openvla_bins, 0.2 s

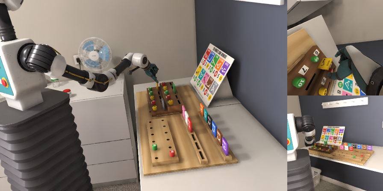R 81 -107 1659, 62 70 35, -8 -40 91, 42, tips 15 7 124, 15 86 126, 6 43 74, -10 41 65, -21 39 59. Base. Camera 1574, -12 -91 -39

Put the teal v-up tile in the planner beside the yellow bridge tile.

127 118 124 128 128 128 112 128 128 128 128 128 128 128 128 128 128 128 128 128 128 128 128 128 128
